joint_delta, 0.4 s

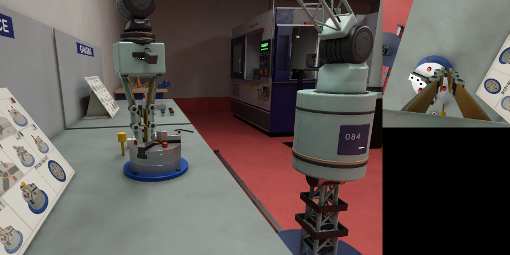R joints 73 45 97 0 38 -90, 266 -782 133, 0 0 -100, 29 -96 0, 10. Torso joints 219. Camera 977 -755 307, -96 15 -22, 15 99 -1

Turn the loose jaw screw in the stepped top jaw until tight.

R501503493500504680490
